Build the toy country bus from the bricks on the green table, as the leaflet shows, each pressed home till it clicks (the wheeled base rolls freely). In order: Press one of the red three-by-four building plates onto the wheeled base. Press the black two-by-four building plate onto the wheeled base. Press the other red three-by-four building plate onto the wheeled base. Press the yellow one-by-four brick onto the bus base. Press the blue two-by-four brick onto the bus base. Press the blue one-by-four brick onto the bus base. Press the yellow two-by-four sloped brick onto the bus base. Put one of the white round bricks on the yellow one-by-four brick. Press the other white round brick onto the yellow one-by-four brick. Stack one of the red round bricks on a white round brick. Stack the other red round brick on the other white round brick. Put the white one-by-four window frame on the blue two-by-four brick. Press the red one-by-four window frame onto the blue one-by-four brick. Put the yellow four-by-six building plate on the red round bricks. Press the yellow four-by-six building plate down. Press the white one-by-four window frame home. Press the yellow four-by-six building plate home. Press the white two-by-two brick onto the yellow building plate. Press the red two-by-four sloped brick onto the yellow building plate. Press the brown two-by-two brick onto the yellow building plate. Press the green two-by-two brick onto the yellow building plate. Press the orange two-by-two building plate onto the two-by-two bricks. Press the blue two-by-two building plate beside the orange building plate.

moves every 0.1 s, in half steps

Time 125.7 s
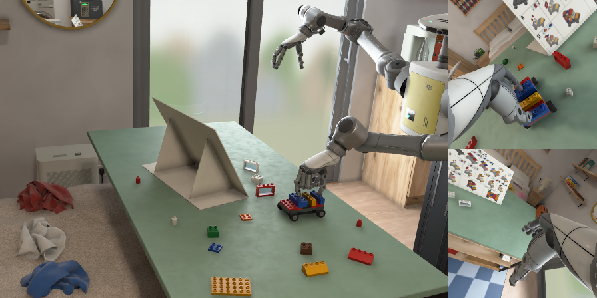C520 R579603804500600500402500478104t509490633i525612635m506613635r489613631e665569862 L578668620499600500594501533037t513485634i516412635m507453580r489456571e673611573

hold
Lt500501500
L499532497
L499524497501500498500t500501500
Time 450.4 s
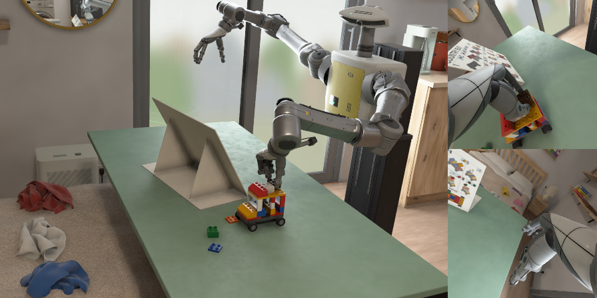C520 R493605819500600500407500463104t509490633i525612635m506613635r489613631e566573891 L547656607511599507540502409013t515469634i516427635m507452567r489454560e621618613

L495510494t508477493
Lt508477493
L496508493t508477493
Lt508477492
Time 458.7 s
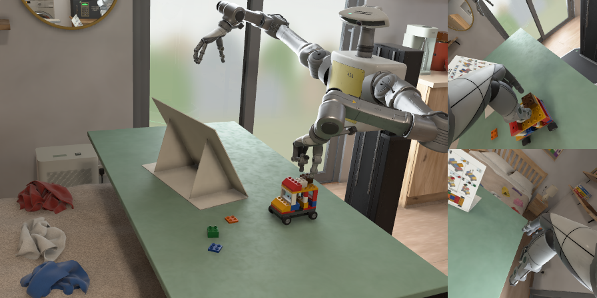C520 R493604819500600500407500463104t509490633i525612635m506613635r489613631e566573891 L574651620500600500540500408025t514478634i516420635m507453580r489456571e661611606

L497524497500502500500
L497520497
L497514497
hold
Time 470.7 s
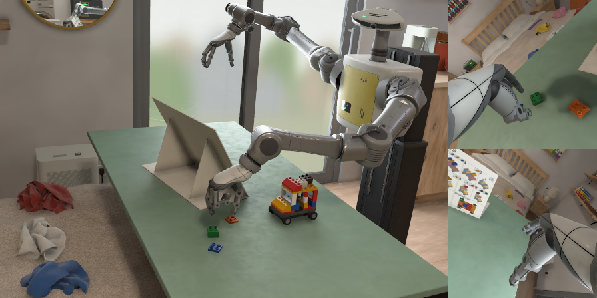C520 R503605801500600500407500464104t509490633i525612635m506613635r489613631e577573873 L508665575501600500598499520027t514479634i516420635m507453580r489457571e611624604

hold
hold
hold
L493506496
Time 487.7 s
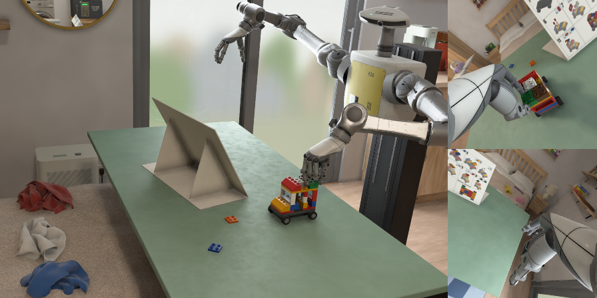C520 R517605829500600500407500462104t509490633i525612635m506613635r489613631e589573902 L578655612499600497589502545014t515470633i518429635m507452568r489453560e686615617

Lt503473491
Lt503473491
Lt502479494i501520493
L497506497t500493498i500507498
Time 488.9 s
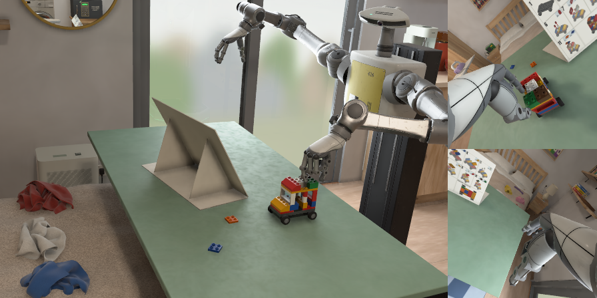C520 R516605829500600500407500462104t509490633i525612635m506613635r489613631e589573902 L578652612499600498589502545025t514478634i518421635m507453573r489454564e686614617

L497460497m500500507r500501506
L497474497i499500500m500500506r500502505
Lr500502504
Lm500500502
hold
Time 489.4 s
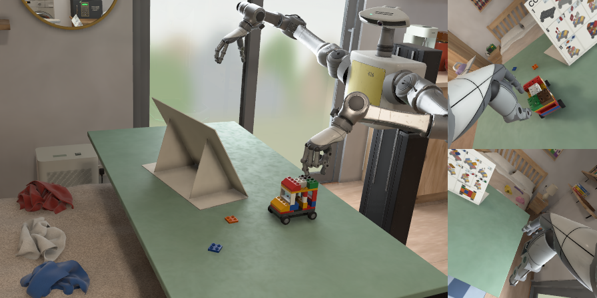C520 R516605829500600500407500462104t509490633i525612635m506613635r489613631e589573902 L578647612499600497589502545025t514478634i516421635m507453580r489457571e685611617

hold
Lt499503501i499495501
Lt498513502i499484502
Lt496523501i500476501
Lt496524498i501477498
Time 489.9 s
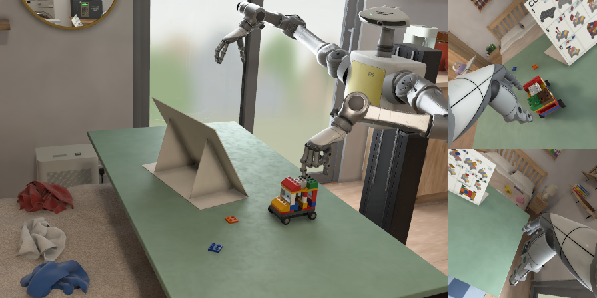C520 R516605829500600500407500462104t509490633i525612635m506613635r489613631e589573902 L578647612499600497589502545048t511492636i515403638m507453580r489457571e685611617

Lt497518497i501484497
hold
hold
hold
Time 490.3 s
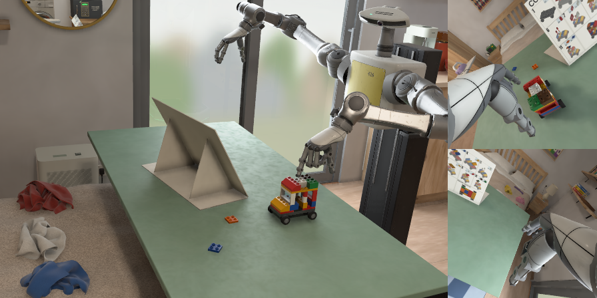C520 R516605829500600500407500462104t509490633i525612635m506613635r489613631e589573902 L578647612499600498589502545073t509510633i516388634m507453580r489457571e685611617

hold
hold
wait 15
L483484494t501496501i500506502
L465468489501502499500t501493501i500509501
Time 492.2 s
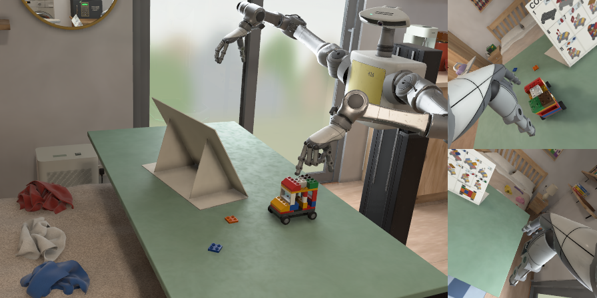C520 R517605829500600500407500463104t509490633i525612635m506613635r489613631e589573902 L576644611499600498590502544069t509508634i516391635m507453580r489457571e684611617

L434476482501504499500t502491501i500511501
L406496475500506500500t502490500i500510500
L392516472500506500500t502490500i500509498
L389528471501506501500t502490497i500510495e427512510
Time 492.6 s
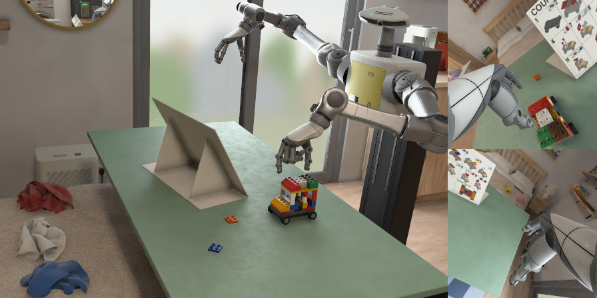C520 R516605829500600500407500462104t509490633i525612635m506613635r489613631e589573902 L557644607500600499592500540049t511494634i517406634m507453580r489457571e665616618

L391536470501504501500t502491494i500510492
L394540470499504501500t503491491i500509490
L392548472499506501500t502491491i499504495
L395554472499506501500t501496495i500504497
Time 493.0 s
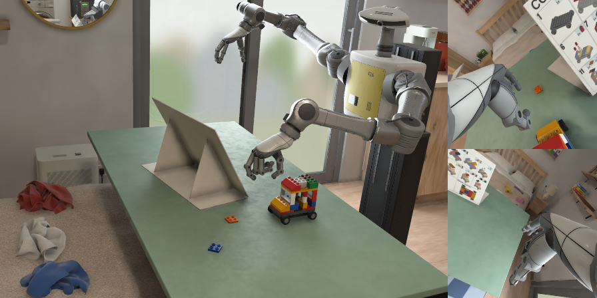C520 R516605829500600500407500462104t509490633i525612635m506613635r489613631e589573902 L538651603501600500593499537032t514483625i516417625m507453580r489457571e643620625

L405562473499504501500t500498498i500504499
L417566475498504504500t500499499
L444560481
L468550486499502501500t500498500
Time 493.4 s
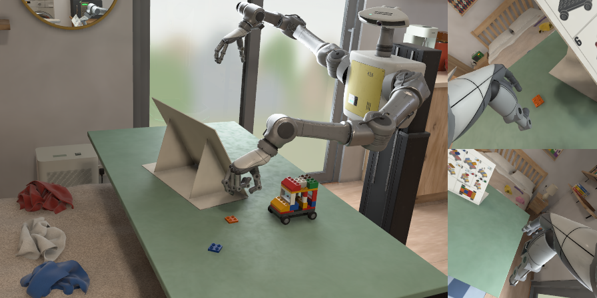C520 R516605829500600500407500462104t509490633i525612635m506613635r489613631e589573902 L522664599500600501594500533028t515481622i517420624m507453580r489457571e624622635

L485532489t500500501i500501499
Lt500497500i501505498m500500499r500500498
Lt500498500i500499500m500500501r500499500
Lt500499499i500501500m499500500
L493506493i499497501m500500501r500500501
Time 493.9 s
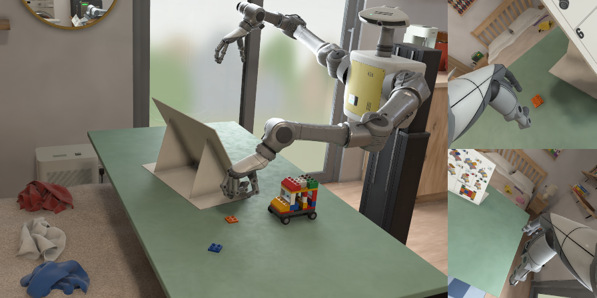C520 R516605829500600500407500462104t509490633i525612635m506613635r489613631e589573902 L521666599500600500594500533025t515479622i517422623m507453580r489456571e623623636

hold
hold
hold
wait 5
L480518496500496500500
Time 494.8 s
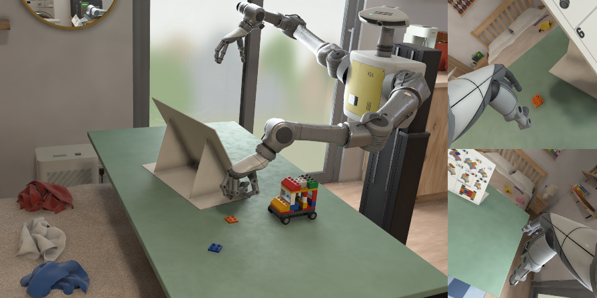C520 R516605829500600500407500462104t509490633i525612635m506613635r489613631e589573902 L521666599500600500594500533026t515479622i517420624m507453580r489456571e623623636

L469534499500492500500
L466554499500488500500
L473566495500486500500
L482570495500488500500
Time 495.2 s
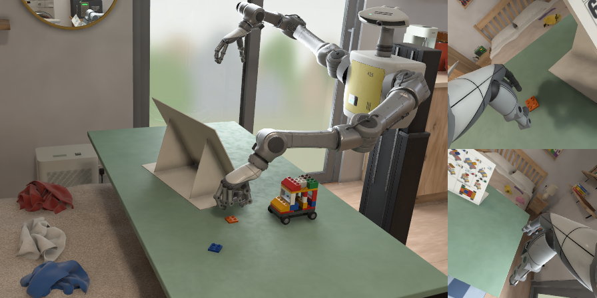C520 R516605829500600500407500462104t509490633i525612635m506613635r489613631e589573902 L517677600500600500591500541026t515479622i517420624m507453581r489456571e617627642

L489564494500492500500
L490552493
L490538493
L490524493
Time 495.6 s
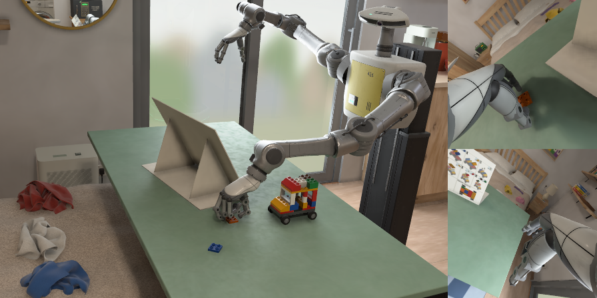C520 R516605829500600500407500462104t509490633i525612635m506613635r489613631e589573902 L516685600500600500590500544026t515479622i517420624m507453581r489456571e615631645

hold
hold
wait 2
Lt500497500i500504500
Lt501495500i501505500
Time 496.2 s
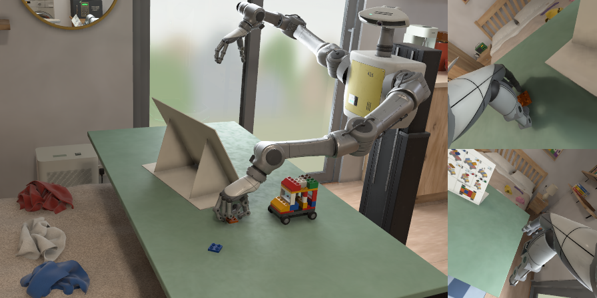C520 R516605829500600500407500462104t509490633i525612635m506613635r489613631e589573902 L516685600500600500590500544025t515478622i517421624m507453580r489456571e615631646

Li501505500
Lt501496500i501505500
Lt500496500i500505500
Lt500496500i500505500
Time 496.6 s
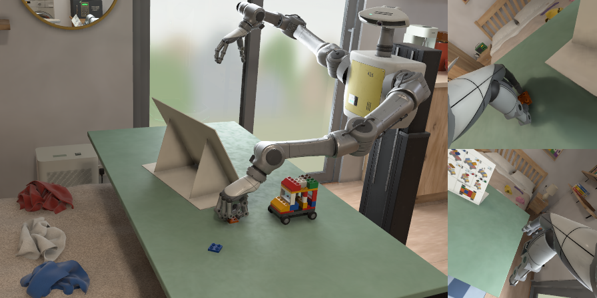C520 R516605829500600500407500462104t509490633i525612635m506613635r489613631e589573902 L516685600500600500590500544016t516472622i518428624m507453580r489456571e615631646

Lt501496500i501505500
Lt500498500i500503499
Lt500496499i501504498m500500498r500500498
Lt501494499i501505498m500500497r500500497
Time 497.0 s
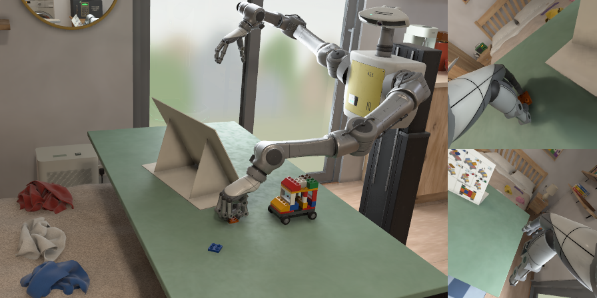C520 R516605829500600500407500462104t509490633i525612635m506613635r489613631e589573902 L516685600500600500590500544014t516471622i518430623m507453580r489456571e615631646

Lm500500497
Li501506498m500500497r500499498
Lt501493498m500500497r500499498
Lt501492498i501507498m500500497r500499498
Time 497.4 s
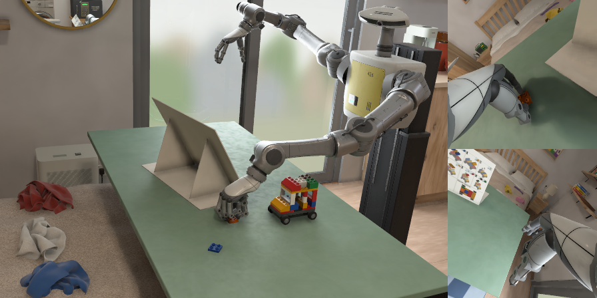C520 R516605829500600500407500462104t509490633i525612635m506613635r489613631e589573902 L516685600500600500590500544013t516471622i518430624m507453575r489455567e615631646

L490508493t501491497i501508497r500500498
L490504493
L490500493t501489497i501510496m500500498r500500498
L492496491
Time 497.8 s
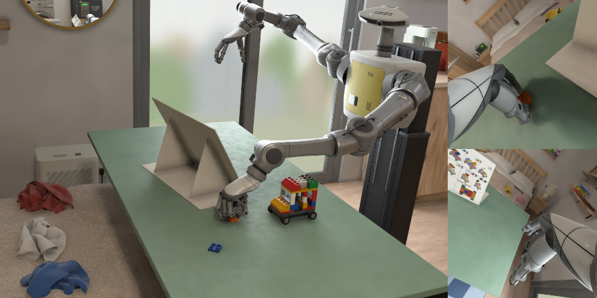C520 R516605829500600500407500462104t509490633i525612635m506613635r489613631e589573902 L516684600500600500590500544013t516471622i518430624m507453573r489455565e615631645

L492486491t501488497i502511496m500500498r500499498
L490476493t501487496i502512495m500499498
L490470493t501487496i502513495e543482458
L490472493t501486496i502514494m500500498r500500499
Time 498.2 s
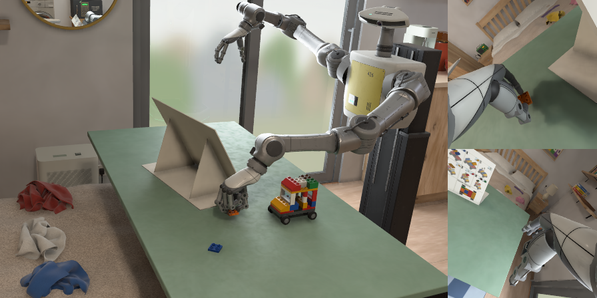C520 R516605829500600500407500462104t509490633i525612635m506613635r489613631e589573902 L516678599500600499590501544013t516471622i518430624m507452571r489454563e616628643

L493482493t502485495r500500498
L492494494t502484495i503516493m500500499r500499498
Lt502484495m500499499
Lt502484495m500499499
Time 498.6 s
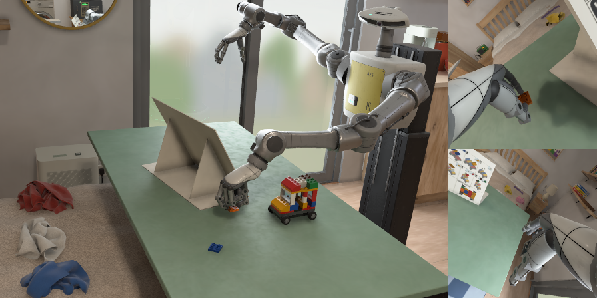C520 R516605829500600500407500462104t509490633i525612635m506613635r489613631e589573902 L516675600500600500590500544014t516471622i518430624m507452569r489454561e616627642

Lt502484495r500500499
L493496493t502484495m500500499
L493474493t502484495
L502450496501500501500t502484495
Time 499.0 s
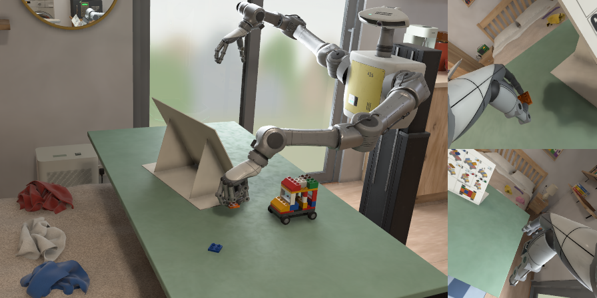C520 R516605829500600500407500462104t509490633i525612635m506613635r489613631e589573902 L516671600500600500590500544014t516471622i518430624m507451568r489454560e617626641

L518432502504500502500t502484495
L539426507504502502500t502484495
L559432514504502502500t502484495
L574444519506502503500t502484495
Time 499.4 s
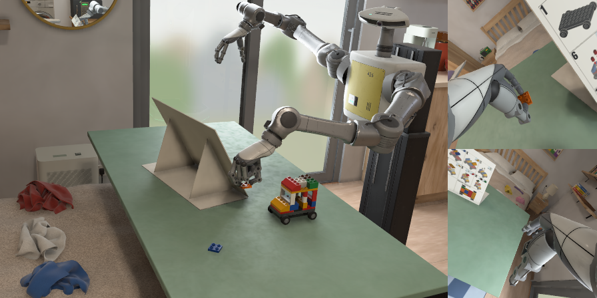C520 R516605829500600500407500462104t509490633i525612635m506613635r489613631e589573902 L527655603497600501590502543014t516471622i518430624m507451568r489454560e629623632

L583454522t502484495
L587460523507502502500t502484495e630474443
L588466525t502484495
L591470525507500502500t502484495
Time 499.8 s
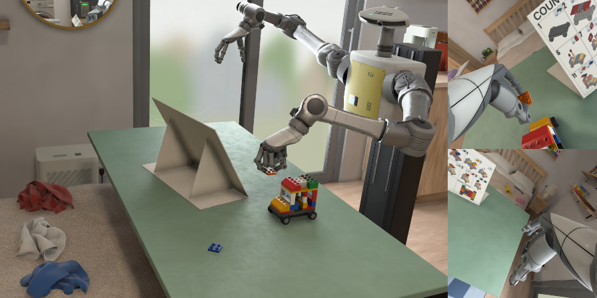C520 R516605829500600500407500462104t509490633i525612635m506613635r489613631e589573902 L546646608495600503590503543014t516471622i518430624m507451568r489454560e651620622

L592476526507500502500t502484495
L595482527506502500500t502484495
L597490528506502500500t502484495
L588508525507502502500t502484495
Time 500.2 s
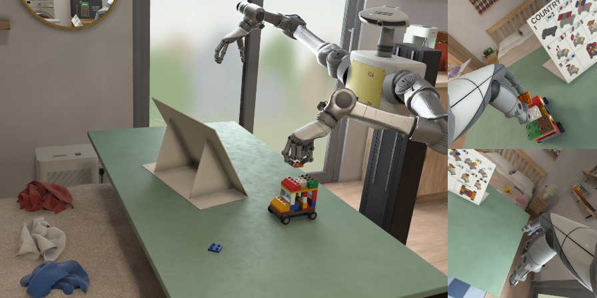C520 R516605829500600500407500462104t509490633i525612635m506613635r489613631e589573902 L566642614492600505590505543014t516471622i518430624m507451568r489454560e673616617

L573530520t502484495
L548542513506502500500t502484495
L521544505t502484495
L504534499
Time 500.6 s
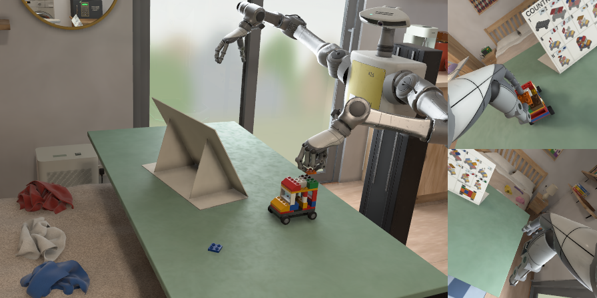C520 R517605829500600500407500463104t509490633i525612635m506613635r489613631e589574902 L575649617491599508591505542014t516471622i518430624m507451568r489454560e686615617

L497520497
hold
hold
hold
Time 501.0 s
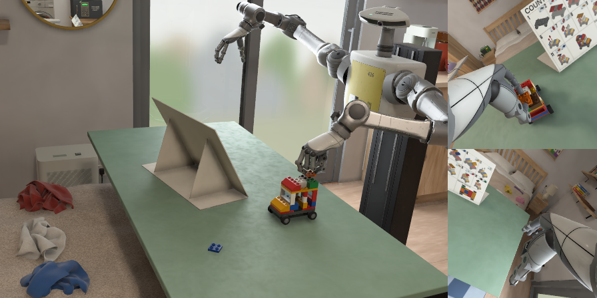C520 R517605829500600500407500462104t509490633i525612635m506613635r489613631e589573902 L576651617492599508591504542014t516471622i518430624m507451568r489454560e687616617

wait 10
L497502494
hold
hold
hold
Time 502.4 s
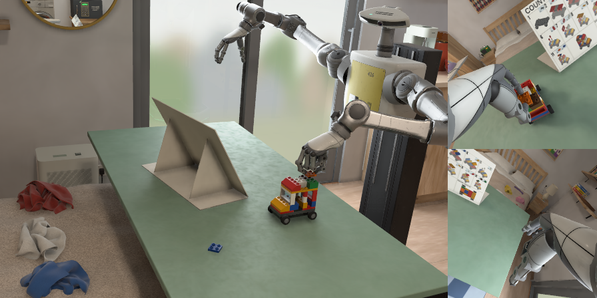C520 R516605829500600500407500462104t509490633i525612635m506613635r489613631e589573902 L576651617492599508591504542014t516471622i518430624m507451568r489454560e687616617

L494510497496498498500
L494516497493498498500
L496516496494498497500
L497512494
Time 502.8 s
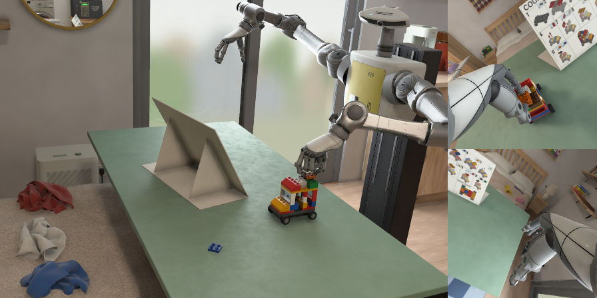C520 R516605829500600500407500462104t509490633i525612635m506613635r489613631e589574902 L575653617493600505590504543014t516471622i518430624m507451568r489454560e686617617

L496508496
L497508497
L499506496
L499506493
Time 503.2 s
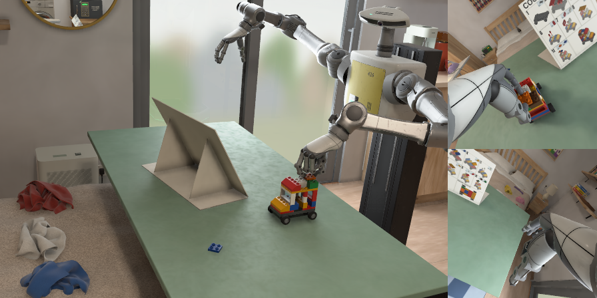C520 R517605829500600500407500462104t509490633i525612635m506613635r489613631e589573902 L575653617493600505590504543014t516471622i518430624m507451568r489454560e685617617

L497506494
L496506498
L496506501
L496508501
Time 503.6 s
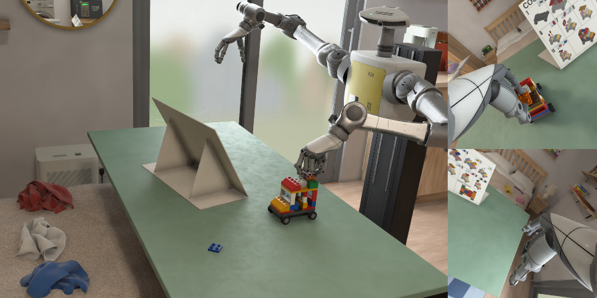C520 R516605829500600500407500462104t509490633i525612635m506613635r489613631e589574902 L575653617493600505590504543014t516471622i518430624m507451568r489454560e685618617

L496508498
L497508494
L497510494
hold
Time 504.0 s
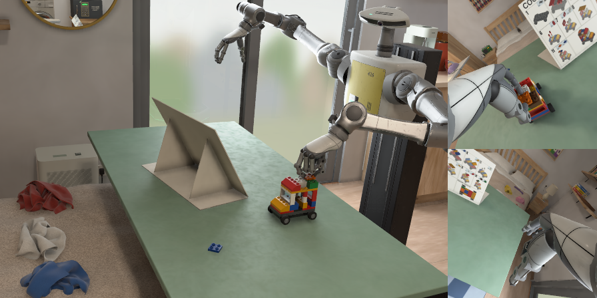C520 R516605829500600500407500462104t509490633i525612635m506613635r489613631e589574902 L575653617493600505590504543014t516470622i518430624m507451568r489454560e685618617

hold
hold
hold
L499506496
L497504497
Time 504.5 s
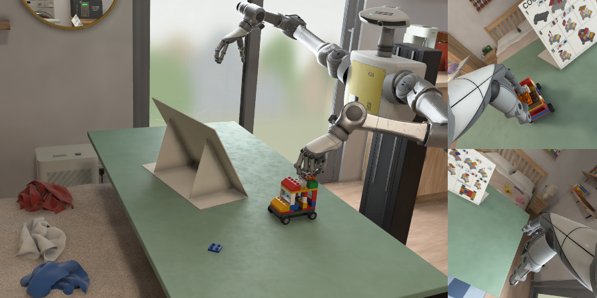C520 R516605829500600500407500462104t509490633i525612635m506613635r489613631e589574902 L575653617493600505590504543014t516470622i518430624m507451568r489454560e685618617

hold
L497502497
hold
L497502497
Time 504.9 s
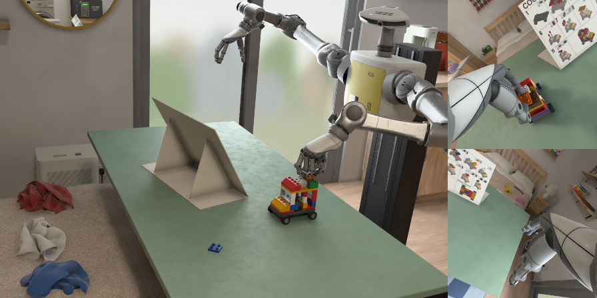C520 R516605829500600500407500462104t509490633i525612635m506613635r489613631e589574902 L575653617494600505590504543014t516471622i518430624m507451568r489454560e685618617

L497502497
hold
hold
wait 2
L499504496500500503500
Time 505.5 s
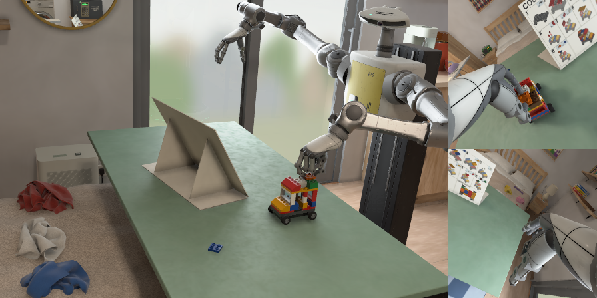C520 R516605829500600500407500462104t509490633i525612635m506613635r489613631e589573902 L575653617493600505590504543014t516470622i518430624m507451568r489454560e685617617

L499504496500500506500
L497506497
hold
L497506497
